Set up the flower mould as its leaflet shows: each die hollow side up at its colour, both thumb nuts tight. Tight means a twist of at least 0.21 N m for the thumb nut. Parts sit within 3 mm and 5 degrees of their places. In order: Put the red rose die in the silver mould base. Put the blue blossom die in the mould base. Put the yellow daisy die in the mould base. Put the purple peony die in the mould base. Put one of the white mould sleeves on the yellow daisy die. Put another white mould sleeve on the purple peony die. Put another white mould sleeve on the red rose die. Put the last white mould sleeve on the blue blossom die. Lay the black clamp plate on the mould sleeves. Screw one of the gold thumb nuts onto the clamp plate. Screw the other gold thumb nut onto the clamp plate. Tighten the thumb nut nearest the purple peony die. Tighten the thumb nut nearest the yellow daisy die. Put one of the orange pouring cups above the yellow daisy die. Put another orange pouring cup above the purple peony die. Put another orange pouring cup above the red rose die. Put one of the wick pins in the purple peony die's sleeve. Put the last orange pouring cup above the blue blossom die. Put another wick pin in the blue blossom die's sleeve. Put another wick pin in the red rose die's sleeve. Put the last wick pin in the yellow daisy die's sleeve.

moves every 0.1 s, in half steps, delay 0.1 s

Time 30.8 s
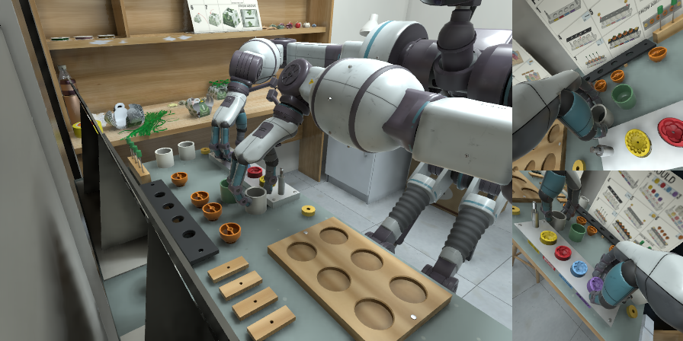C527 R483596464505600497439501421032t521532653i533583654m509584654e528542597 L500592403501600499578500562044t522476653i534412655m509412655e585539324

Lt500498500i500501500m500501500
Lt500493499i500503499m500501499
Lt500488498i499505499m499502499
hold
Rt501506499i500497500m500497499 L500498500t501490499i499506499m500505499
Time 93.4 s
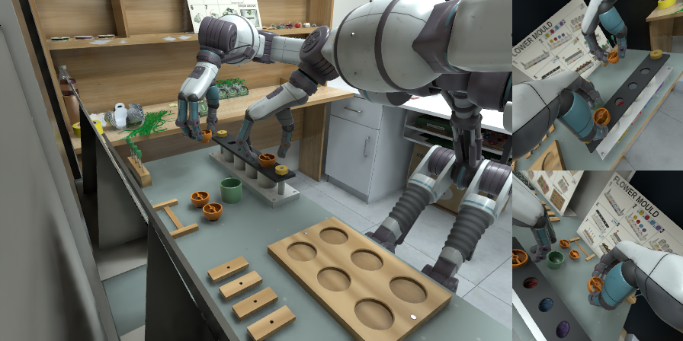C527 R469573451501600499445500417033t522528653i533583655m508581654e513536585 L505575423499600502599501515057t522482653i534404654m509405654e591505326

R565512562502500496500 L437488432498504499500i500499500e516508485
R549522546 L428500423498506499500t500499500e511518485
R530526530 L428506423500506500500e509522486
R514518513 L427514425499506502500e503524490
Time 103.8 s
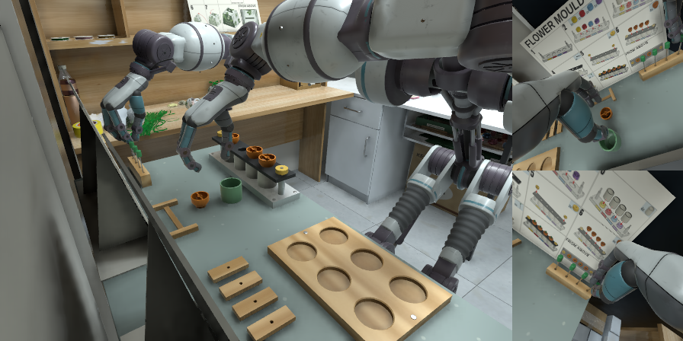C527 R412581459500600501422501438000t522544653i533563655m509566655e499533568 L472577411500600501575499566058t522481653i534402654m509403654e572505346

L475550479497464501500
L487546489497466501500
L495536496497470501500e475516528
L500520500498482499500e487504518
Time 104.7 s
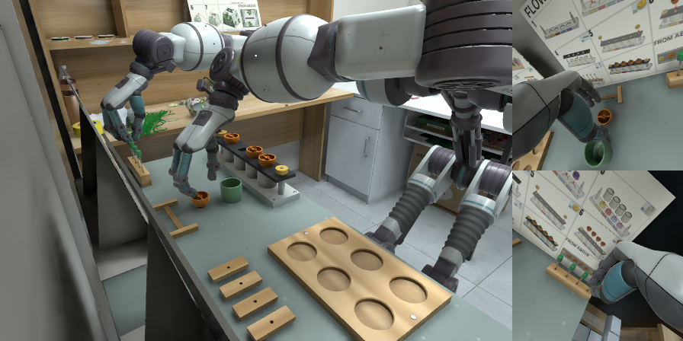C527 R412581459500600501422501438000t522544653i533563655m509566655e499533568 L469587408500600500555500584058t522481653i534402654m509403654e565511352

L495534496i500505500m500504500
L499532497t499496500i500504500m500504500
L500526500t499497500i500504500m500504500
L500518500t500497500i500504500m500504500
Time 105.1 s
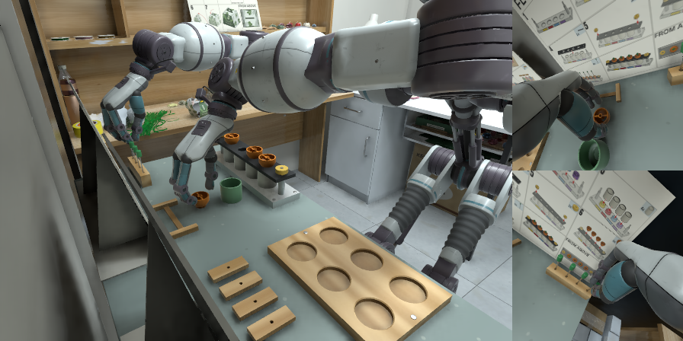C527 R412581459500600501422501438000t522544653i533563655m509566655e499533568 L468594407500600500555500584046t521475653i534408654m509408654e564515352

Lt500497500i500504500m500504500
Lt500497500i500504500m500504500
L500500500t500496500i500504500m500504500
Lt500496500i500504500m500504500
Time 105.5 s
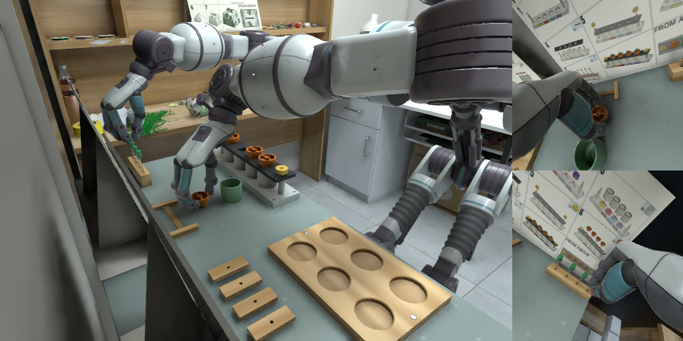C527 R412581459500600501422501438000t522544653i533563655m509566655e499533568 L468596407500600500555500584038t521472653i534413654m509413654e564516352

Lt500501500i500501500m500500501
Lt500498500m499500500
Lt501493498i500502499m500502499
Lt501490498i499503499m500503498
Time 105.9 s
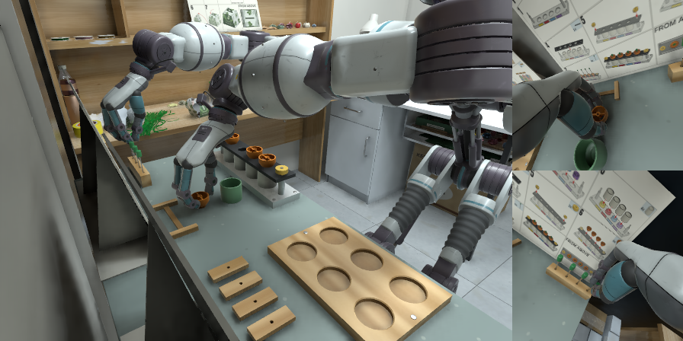C527 R412581459500600501422501438000t522544653i533563655m509566655e499533568 L468596407500600500555500584036t521471653i534415654m509414654e564516352

L500498500i499504499m500503499
L500486500i499505499m500504499e502482505
L500468500e505474503
L502444505
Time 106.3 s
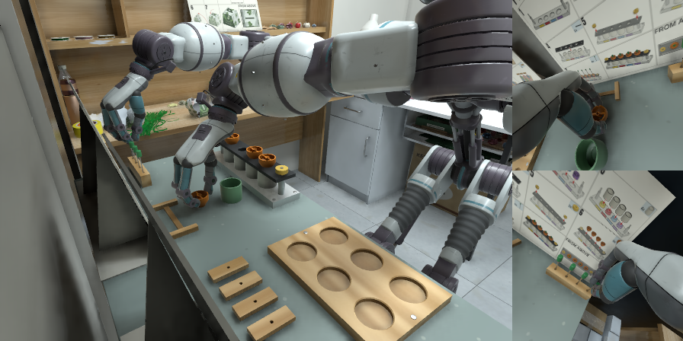C527 R412581459500600501422501438000t522544653i533563655m509566655e499533568 L468593407500600500555500584034t522469653i533415654m509415654e564513352

L507430512
L516422527e505456513
L527428546500498500500e501456521
L535442566e493484519
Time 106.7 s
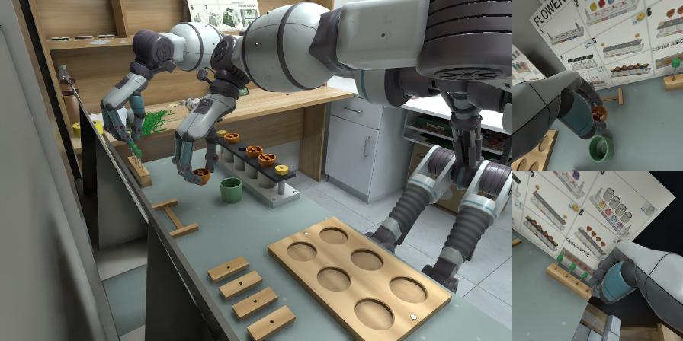C527 R412581459500600501422501438000t522544653i533563655m509566655e499533568 L471578412499600500554500584034t522469653i533415654m509415654e566505354

L541460577e483510521
L544478583
L545488586
L546494589
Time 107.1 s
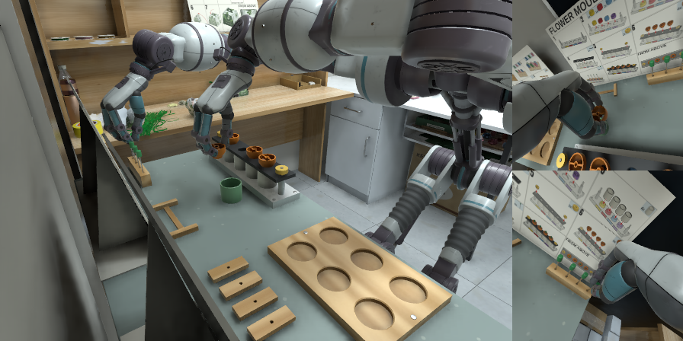C527 R412581459500600501422501438000t522544653i533563655m509566655e499533568 L480572428499600500554501584034t522469653i533415654m509415654e562506359

Rt499508498m499495497 L546500589500498500500e477492549
L543508581e478496547
L539512572e479500543
L528520553e481510535
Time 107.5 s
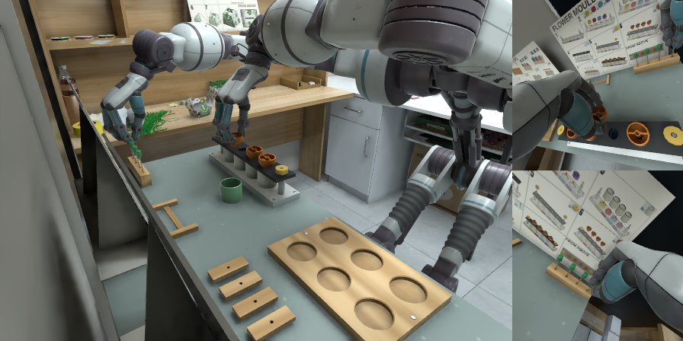C527 R412581460500600501422501438000t521544653i533563655m508566654e499533568 L489573445498600499553501585034t522469653i533415654m509415654e558505369

L518522533e487510523
L508516515
L504506506
hold
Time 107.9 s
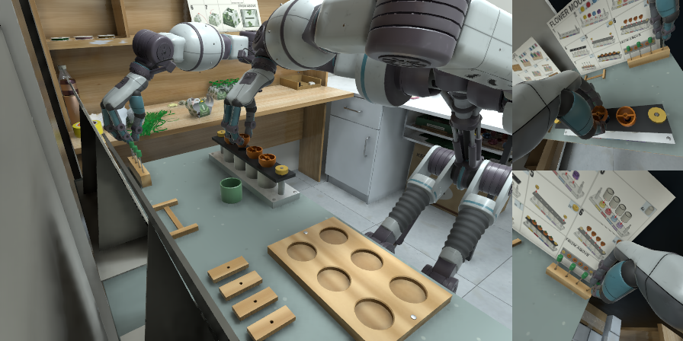C527 R412581459500600501422501438000t521544653i533563655m508566654e499533568 L491576450499600499553501585034t522469653i533415654m509415654e556506372

L500500500
hold
L500504500
L501510503501500503500
L501514503
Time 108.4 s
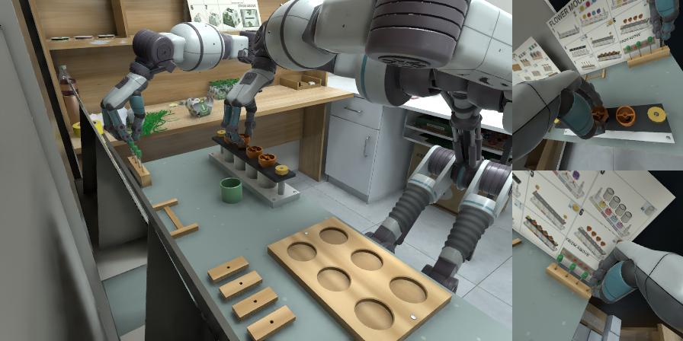C527 R412581459500600501422501438000t521544653i533563655m508566654e499533568 L492576450499600500553501585034t522469653i533415654m509415654e556507371

L500516500
L498516499
L500516500
L500510500
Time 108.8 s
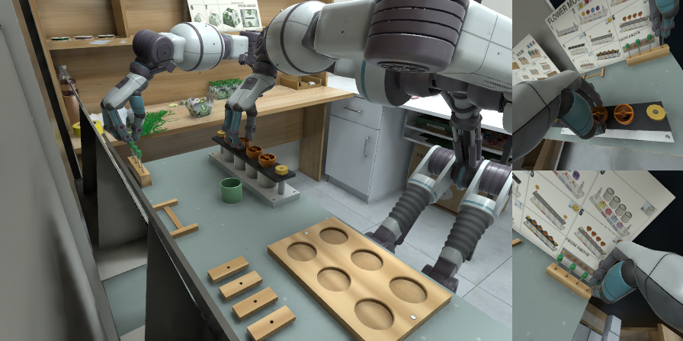C527 R412581459500600501422501438000t521544653i533563655m508566654e499533568 L491580450498600500553501585034t522469653i533415654m509415654e556509371

hold
hold
R500484500 Lt500494499i500503500m500503500
R500466500 L500500500t500498500i500501500m500501500
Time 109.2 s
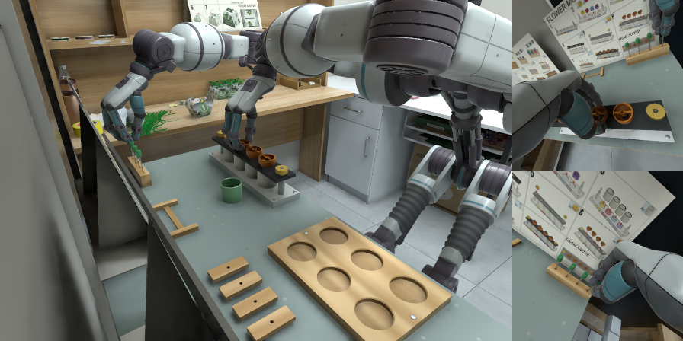C527 R412581459500600501422501438000t521544653i533563655m508566654e499533568 L492580450498600500553501585034t522469653i533415654m509415654e556509371

R501440498 Lt500501500i500499500m500499500
R506424501500498500500e495490496
R521412501500494500500e502490501 Lt500501500i500499500m500499500
R542416505500492500500e508490511 L500498500t500501500i500499500m500499500
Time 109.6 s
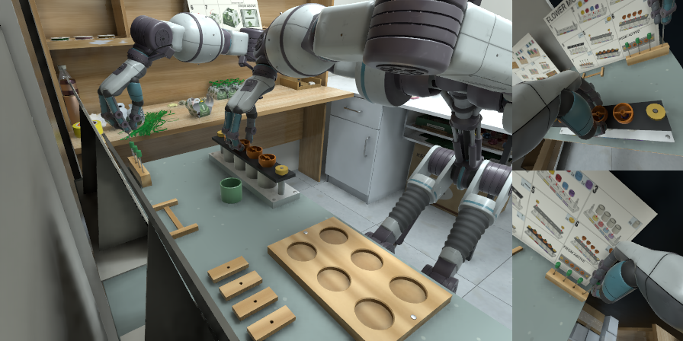C527 R413568459500600501422500437000t521544653i533563655m508566654e499531567 L492580450498600500553501585037t521471653i534414654m509414654e556509371

R568428506500492500500 L500490500t500503500i500497500m500497500
R587446508501492498500 L502476501t500505500i500495500m500494500
R598464509499492497500 L504454497500512500500i500495500e514470489
R602476509499490497500 L505436489500524500500t500503500e526458473
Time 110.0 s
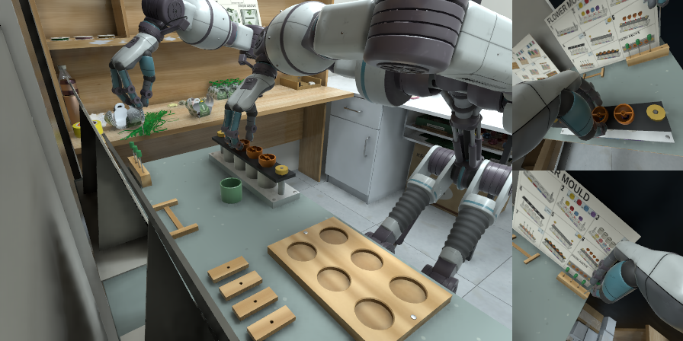C527 R427554460500600500426500433000t521544653i533563655m508566654e504530574 L492577450498600500554501584045t521475653i534410654m509409654e557506370

R605486508501490498500 L513424468500532500500i500498500
R605490508501492498500 L526426446500536500500
R606496506501492498500 L534438423500540500500
R606500506500490496500 L541456411500540500500e583490382
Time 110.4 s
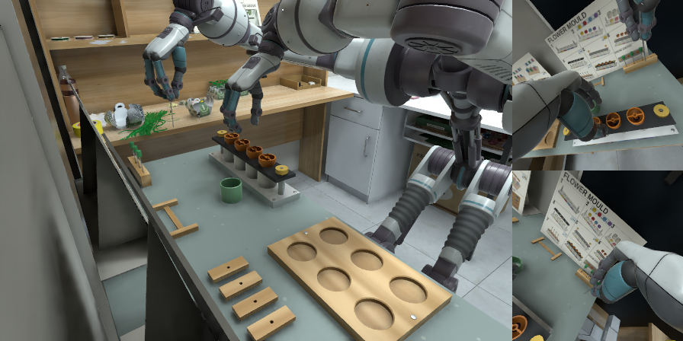C527 R448551462499600500430500428000t521544653i533563655m508566654e510533582 L495562443498600500572502569049t521477653i534407654m509407654e568499355

R605504508500490496500 L543472405501540498500e589502383
R602506509500492496500 L544482404501540498500e598512383
R598510509501492498500 L544490404501540498500e603524387
R588514507501492498500 L545492402500538500500e608530394
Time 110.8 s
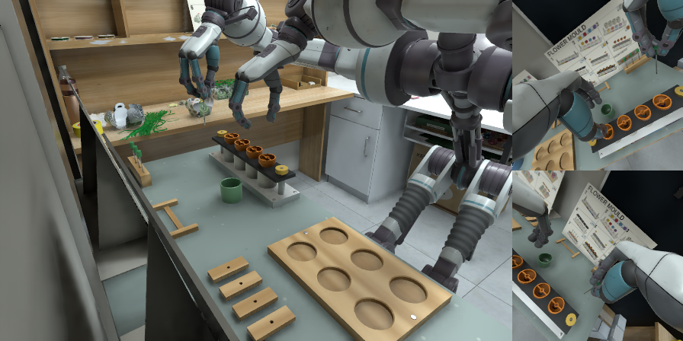C527 R470551464500600500435500424000t521544653i533563655m508566654e517536588 L504557423499600500589501545049t521477653i534407654m509407654e587501331

R566518505500492496500 L545494402500538500500
R543522503500492496500 L545498402499540497500
R519516502 L545502402499540497500e619546419
L542504403501538498500e620546429
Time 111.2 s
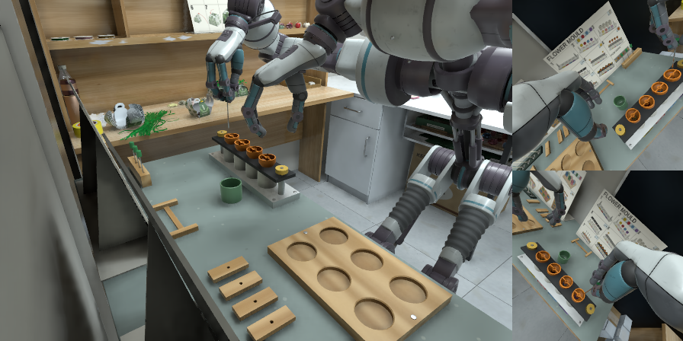C527 R482555465501600500439500421000t521544653i533563655m508566654e521538592 L514556403499600499598501518049t521477653i534407654m509407654e611509312

Ri499496498m500496498 L541508409501538498500e613550441
L537512418501538498500e599548454
L527518440501536498500e575542467
L516520461500532500500
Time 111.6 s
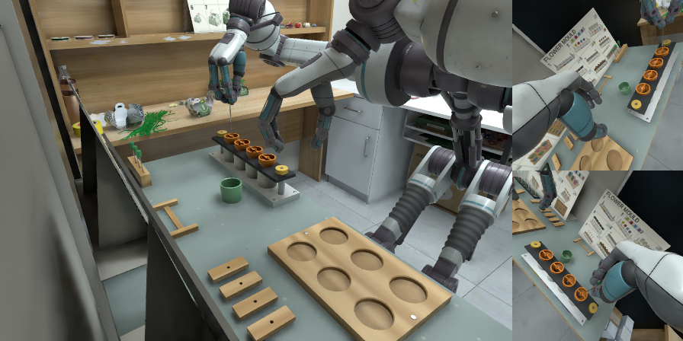C527 R483555465502600499439501420000t521544653i533563654m509566654e521538591 L522558386499600500600501490049t521477653i534407654m509407654e631519302

L507516481500520500500
hold
R500500500
hold
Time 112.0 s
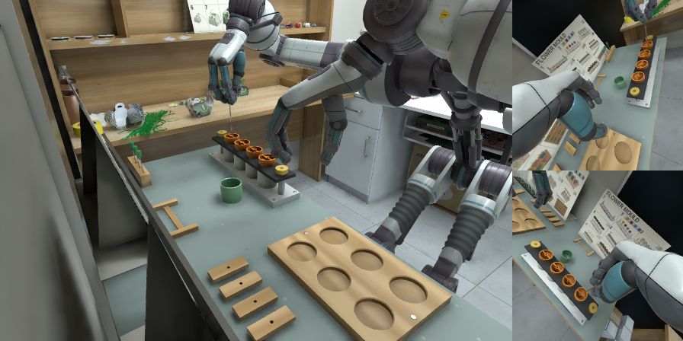C527 R482555465502600500439501420000t521544653i533563654m509566654e521538591 L523560382499600500598501478049t521477653i534407654m509407654e635522301

R501502498
R503506495503500504500
R505510489506500505500
R504510491505500504500
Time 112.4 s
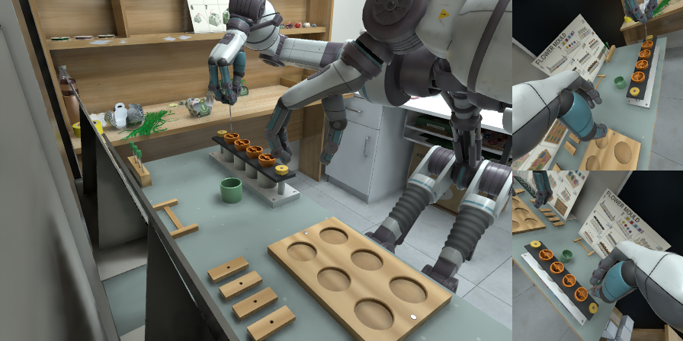C527 R483556464500600501440501420000t521544653i533563654m509566654e519538590 L523560382499600500598501479049t521477653i534407654m509407654e635522301

R500508496
R500506500
R501506503
R502512501
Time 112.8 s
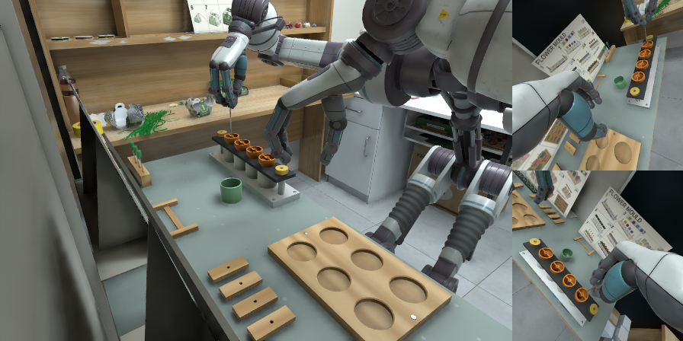C527 R483557463499600502439501420000t521544653i533563654m509566654e519538590 L523560382499600500598500479049t521477653i534407654m509407654e635522301

R500516500
R500512500
hold
R500500500
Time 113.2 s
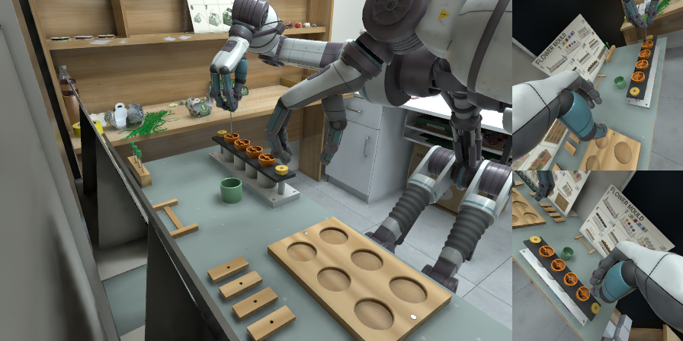C527 R483560463499600502439501420000t521544653i533563654m509566654e520538591 L523560382499600500598500479049t521477653i534407654m509407654e635522301

hold
R498504499
R498520499499500502500
R500540500498500504500
R500556500
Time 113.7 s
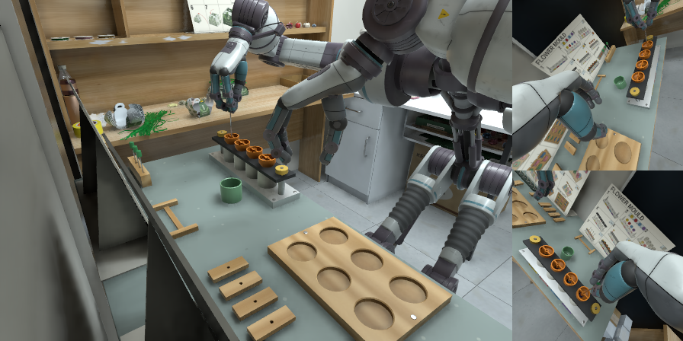C527 R483563463498600502439501420000t521544653i533563654m509566654e521539592 L523560382499600500598501479049t521477653i534407654m509407654e635522301

R500564500
R500560500
R499550502
R500528500
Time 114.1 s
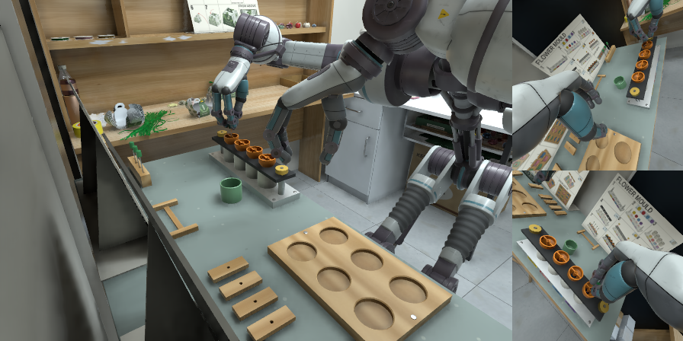C527 R483575463498600502439500420000t521544653i533563654m509566654e524542594 L523560382499600500598501479049t521477653i534407654m509407654e635522301

hold
hold
hold
R500498500t500504499i500498499m500498499
Rt501500500i500499500m500499500
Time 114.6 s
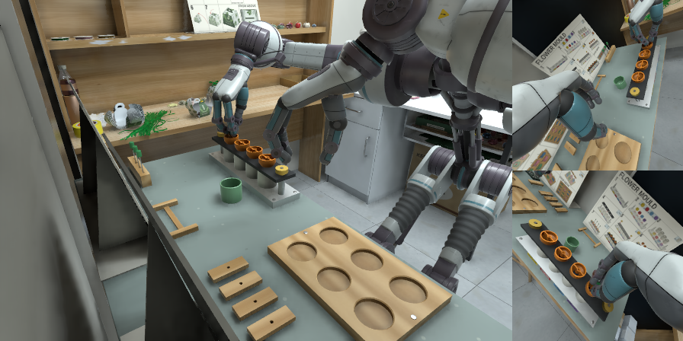C527 R483577463497600502439500420000t521544653i533563654m509566654e524542594 L523560382499600500598501479049t521477653i534407654m509407654e635522301

R500498500t500499500i500501500m500501500
hold
Rt500499500i500501500m500501500
R500498500t500499500i500502500m500502500
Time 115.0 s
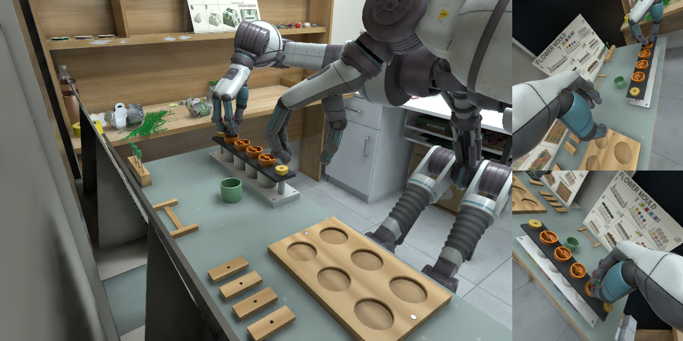C527 R483577463497600502439500420003t521543653i534564654m509567654e524542594 L523560382499600500598501479049t521477653i534407654m509407654e635522301

R500488500t500495500i500507501m500506500
R496478500t500491500i501514500m500512500
R479466497498504499500t500490500i500514500m500513500
R455460492498510499500i500511500
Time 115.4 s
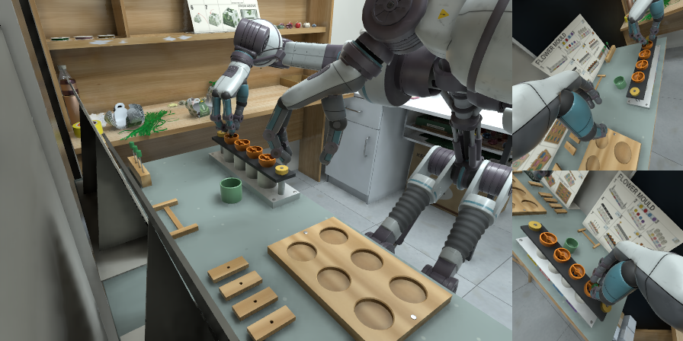C527 R482574463497600501439500421019t521536653i534574655m509576654e523541593 L523560382499600500598501479049t521477653i534407654m509407654e635522301

R425466486501512498500t500498500
R399480480501514498500t500501500
R387490477500514500500
R384496478498516499500
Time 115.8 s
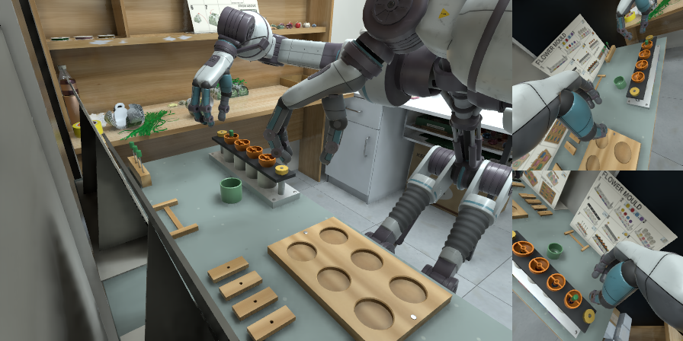C527 R466568460499600501432500426029t521533653i534582655m509583654e514536586 L523560382499600500598500479049t521477653i534407654m509407654e635522301

R386498479497516501500e455484454
R385500480499516502500e454488452
R386504479499514502500e455488450 L500500500
R386504479499514502500e457486446
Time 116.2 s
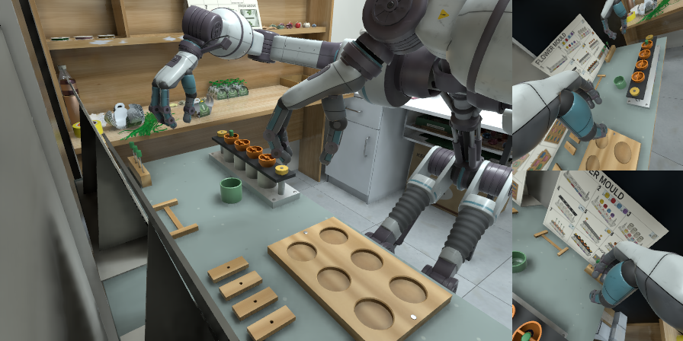C527 R442568456500600501425501434029t521533653i534582655m509583654e505533575 L523560382499600500598500479049t521477653i534407654m509407654e634522301

R394510480499516502500e461488448
R404514483499516502500e466490450
R426520487499514502500e475494464
R451522492499512502500e483502476
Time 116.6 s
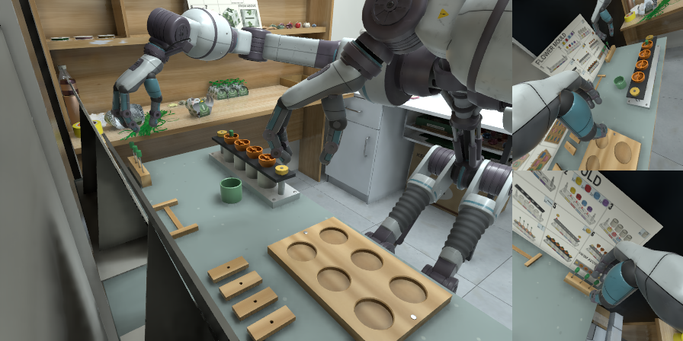C527 R421570452502600501418502442029t521533653i534582655m509583654e498530565 L523560382499600500598500479049t521477653i534407654m509407654e635522301

R478516496
hold
hold
hold
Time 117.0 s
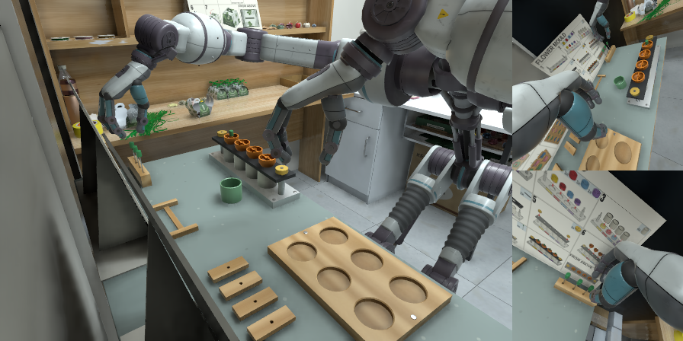C527 R417572451501600500416501446029t521533653i534582655m509583654e497531564 L523560382499600500598500479049t521477653i534407654m509407654e635522301

R499514502t500502500i500498500m500499500
R499528502502502501500t500506500i500494500m500495500
R499536502
R500532500t500505500i500494500m500495500
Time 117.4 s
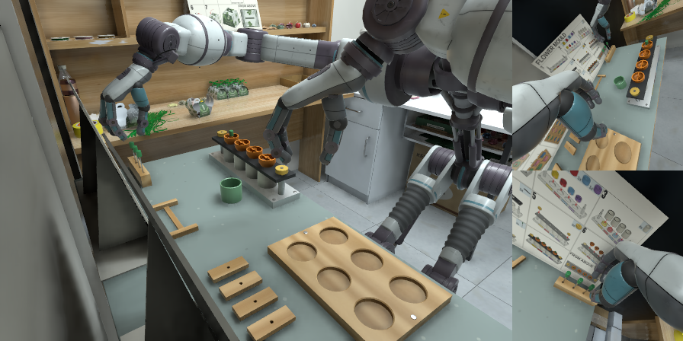C527 R417576452500600501416501446022t521537653i534578655m509580654e497532564 L523560382499600500598501479049t521477653i534407654m509407654e635522301

R500526500t500504500i500494500m500495500
R500518500t500504500i500494500m500495500
Rt500504500i500494500m500495500
Rt500505500i500494500m500495500
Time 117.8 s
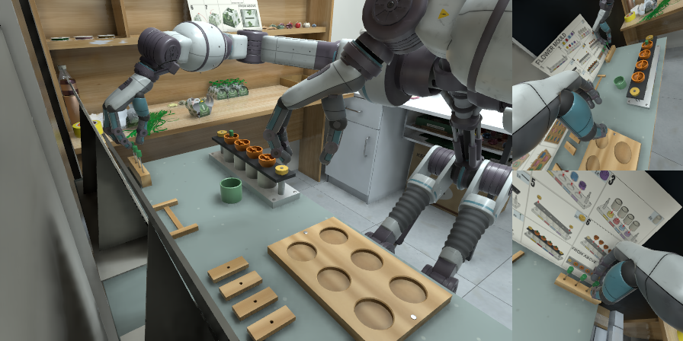C527 R416581452500600501416501447010t521542653i534571655m509574654e497532564 L523560382499600500598501479049t521477653i534407654m509407654e635522301

Rt500505500i500494500m500495500
Rt500505500m500495500
Rt500501499i499498499m500500499
Rt500505498i499497498m500499498
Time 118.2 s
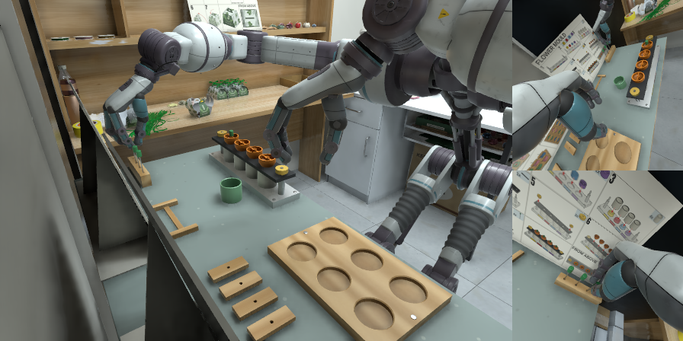C527 R416581452500600501416501447002t522546654i534566655m509569655e497532564 L523560382499600500598501479049t521477653i534407654m509407654e635522301

Rt501508497i499496498m500497498
hold
R500498500t501505498i499498499m500497499
R500484500
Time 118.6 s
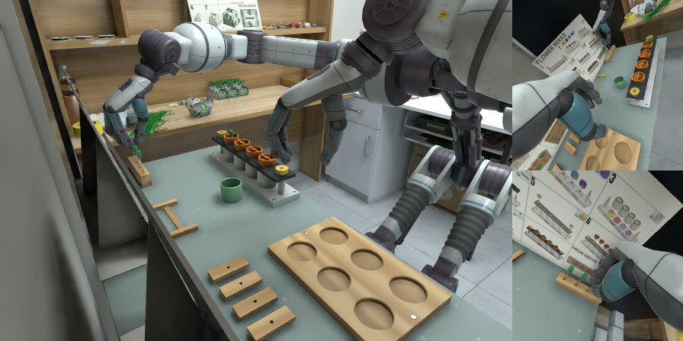C527 R416581452500600501416501447000t521547653i534565654m509570654e497532564 L523560382499600500598500479049t521477653i534407654m509407654e635522301

R500466500
R503440499500496500500t501506499
R507420499500492500500
R527410500500490500500e503488504
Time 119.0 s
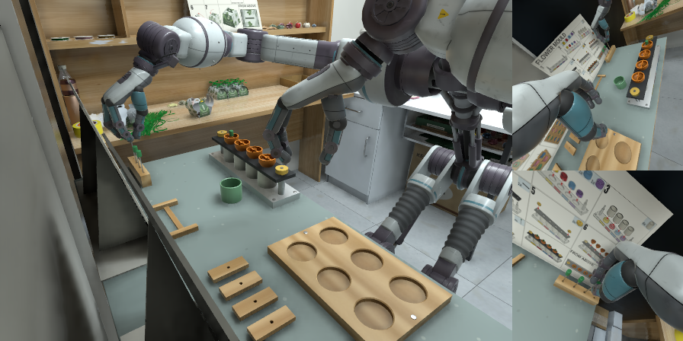C527 R417572452500600501416501445000t522547653i533565654m509570654e497529564 L523560382500600500598500479049t521477653i534407654m509407654e635522301

R549414499500486500500t500506498i499497499
R575432501502484501500m500496498
R592448502502484501500t500507498i499496499m500495498
R603466503503484499500
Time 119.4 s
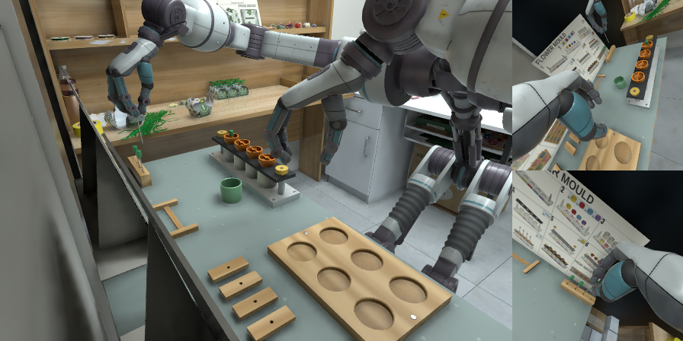C527 R428556451499600501422500437000t521547653i533565654m509570654e500528568 L523560382500600500598500479049t521477653i534407654m509407654e635522301

R606478500501482498500
R609486499501482498500
R610492502502484496500
R610496502502484496500
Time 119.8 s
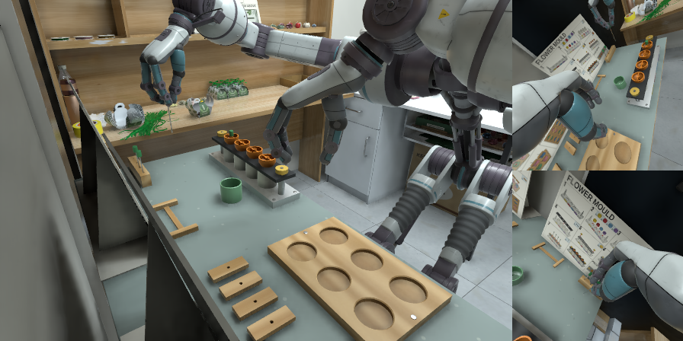C527 R450551451498600502431500428000t521547653i533565654m509569654e505529575 L523560382500600500598500479049t521477653i534407654m509407654e635522301

R609500499501482498500
R609504499501482498500
R608506501501484498500
R602508500502484496500
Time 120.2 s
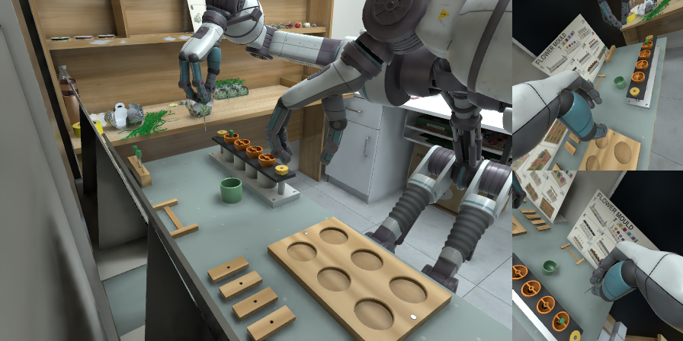C527 R473551451498600502440501420000t521547653i533565654m509569654e509530580 L523560382499600500598501479049t521477653i534407654m509407654e635522301

R591512499502484496500
R569518500502484496500
R545522499501486498500
R522516500
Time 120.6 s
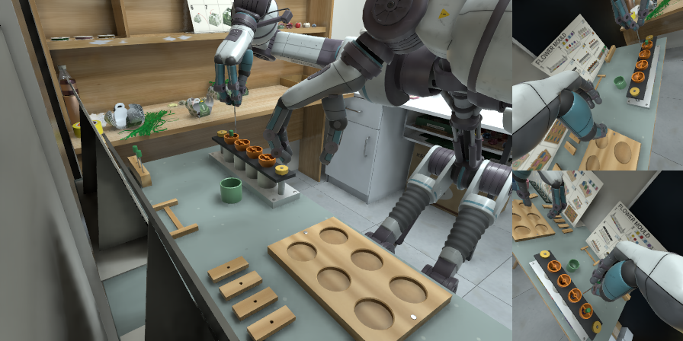C527 R489554451498600503449502414000t521547653i533565654m509569654e511531582 L523560382499600500598501479049t521477653i534407654m509407654e635522301

hold
R500502500
hold
R500502500
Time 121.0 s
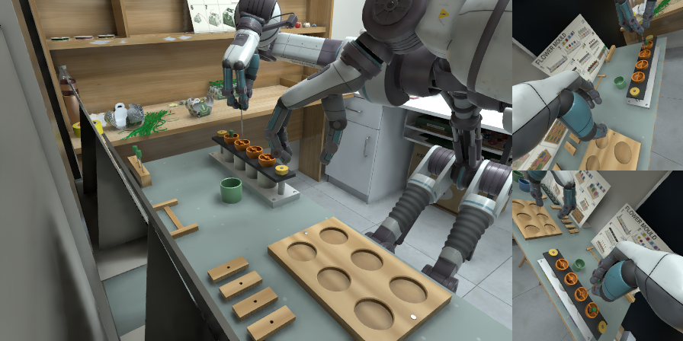C527 R491555451499600503451502413000t521547653i533565654m509569654e511532582 L523560382499600500598501479049t521477653i534407654m509407654e635522301

R499506502496500500500
R499510502493500501500
R499510502493500501500
R499508502
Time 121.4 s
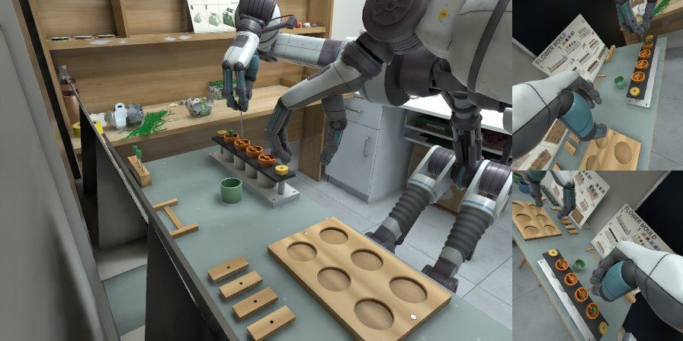C527 R491556451498600500451499413000t521547653i533565654m509569654e513533585 L523560382499600500598501479049t521477653i534407654m509407654e635522301

R500508500
R501508498
R500512500
R500514500
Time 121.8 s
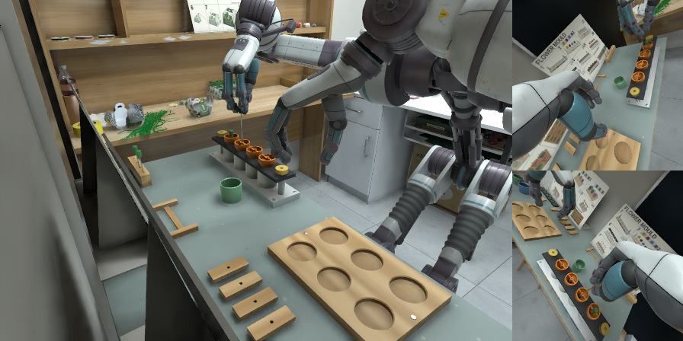C527 R491558451498600499451498413000t521547653i533565654m509569654e514534585 L523560382499600500598501479049t521477653i534407654m509407654e635522301

R500512500
R500504500t501508497i500498499
hold
hold
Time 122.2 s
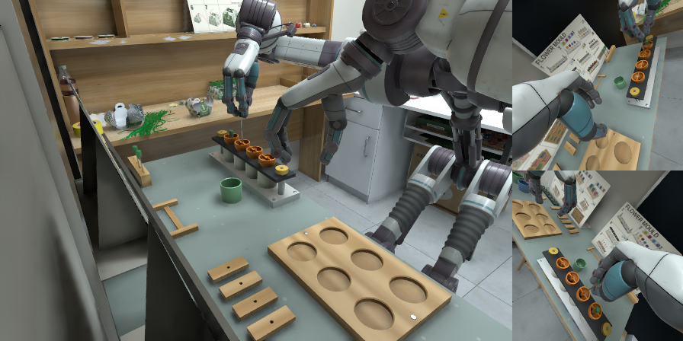C527 R491560451498600499451498413000t522547653i534565654m509570654e514534585 L523560382499600500598500479049t521477653i534407654m509407654e635522301

hold
R500504500i499495499m500496499
R499520502497500501500
R501540503
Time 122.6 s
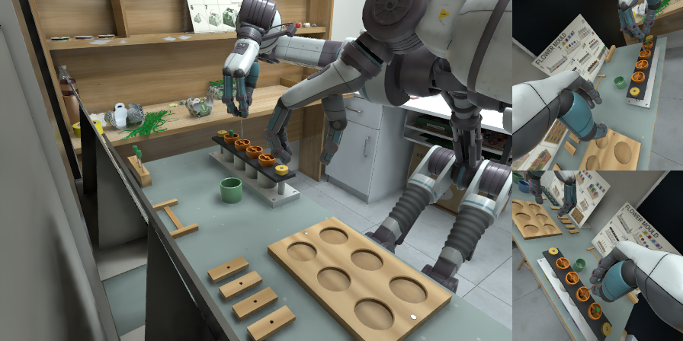C527 R491561451498600499451498413000t522548652i534565655m509570654e515535586 L523560382499600500598501479049t521477653i534407654m509407654e635522301

R501556503497500501500
R500564500
R500562500
R500548500
